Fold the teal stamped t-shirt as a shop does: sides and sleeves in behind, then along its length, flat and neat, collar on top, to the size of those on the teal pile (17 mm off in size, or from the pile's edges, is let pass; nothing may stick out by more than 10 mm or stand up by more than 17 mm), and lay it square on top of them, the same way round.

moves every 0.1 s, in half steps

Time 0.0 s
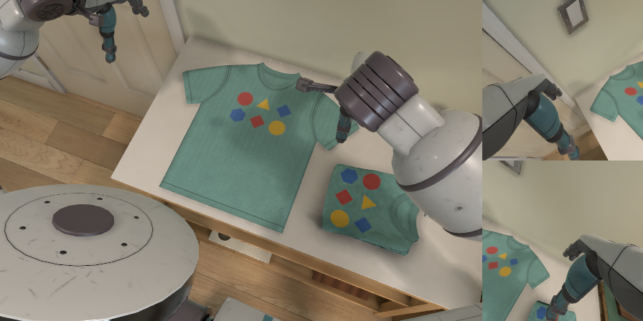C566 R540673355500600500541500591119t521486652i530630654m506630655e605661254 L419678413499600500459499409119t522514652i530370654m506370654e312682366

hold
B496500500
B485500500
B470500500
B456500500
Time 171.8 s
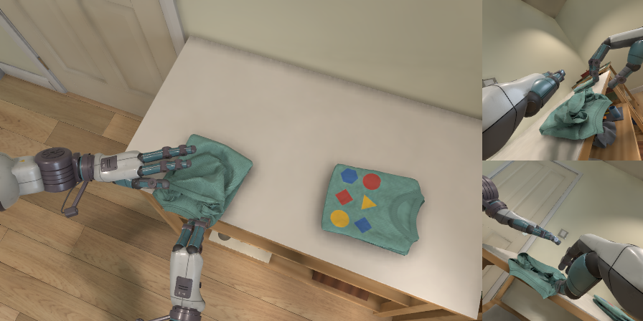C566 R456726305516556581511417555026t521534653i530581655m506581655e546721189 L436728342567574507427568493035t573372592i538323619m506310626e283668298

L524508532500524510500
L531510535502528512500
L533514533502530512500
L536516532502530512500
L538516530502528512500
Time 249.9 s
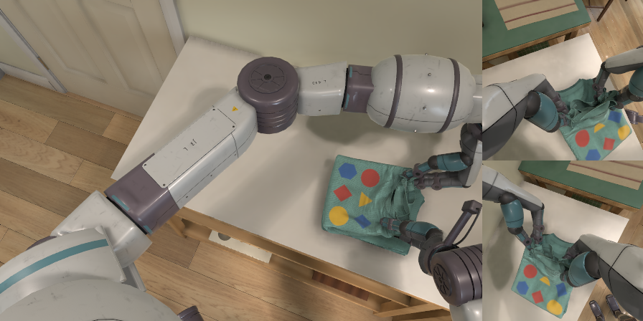C566 R561714306442558557567574495003t517559651i531579654m506587653e583682163 L580717333420560501444425535000t521455654i530437655m505438653e499667358

R507512497502500502500 L509520497502502502500
R506512499502502502500 L507518497
R504510499 L505514497
R502506498 L502508498
L500504500
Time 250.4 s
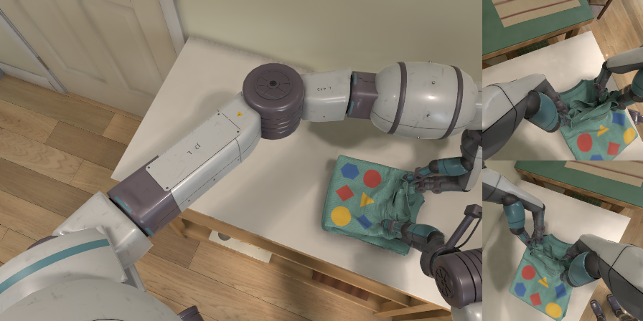C566 R562717306441556558566575495003t517559651i531579654m506587653e583683162 L582720332420559502445424535000t521455654i530437655m505438653e501669355

hold
R500500500
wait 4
Lt505463484i498524489
R500502500t507515493i499486495m500495499 Lt503474490i499514494m501502498
R500504500t505491500i499497499m500496501 Lt502495497i499495499m501489501
Rt505477502i499504501m500497502 L502498500t501510499i499483500m501482501
R502502500t505473502i499506501 Lt501514499i499481500m500484500
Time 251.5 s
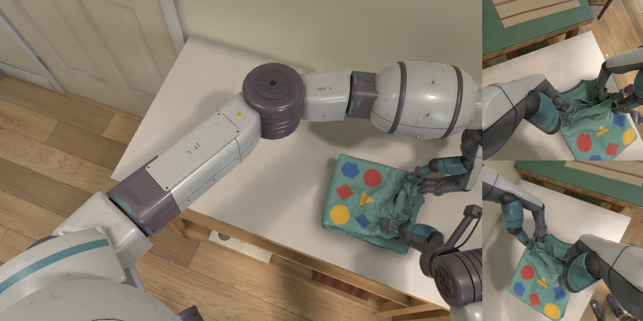C566 R562717306441556558566575495016t521545652i530580654m506584654e583684162 L582720332420560502445424535009t522458653i530427655m506430653e501669355

R502502500t503475501i500507501 Lt500516501i499482499m500485501
R502504500t500489500i500503500 L500504500t500508500i500492499m500482502
R500504500t499498500 L500504500t500501501i500499500m500483503
R500504500t499503501i500499500 Lt500498500m499483503
R502504500t500503500 Lm499485503
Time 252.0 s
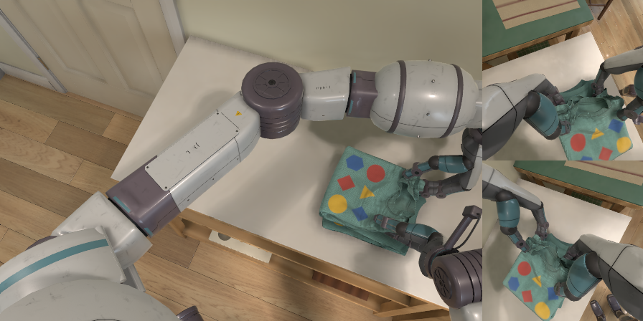C566 R562718305441556558566575495033t521530653i530585655m506584655e583684162 L582719332420560502444425535031t522468653i530416655m506417653e501668356

Re502492500 L502506500m499487503
R502504500 Lm499489503e502496498
Lm499490503
Lt500497499i500503499m499495501
L500508500t500492498i500506498m500499500
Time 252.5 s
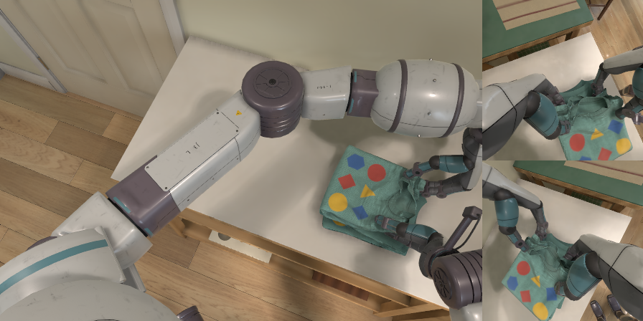C566 R562718305441556558566575495031t522532653i530584655m506584655e583683162 L582719332420560502444425535029t521466653i530418654m506415654e501667356

Lt501489498i500508498m500501500
Lt501489498i500508498m500501500
hold
Lt500497500i500502500m500499501
Lt499502501i500499501
Lt499504501i500498501
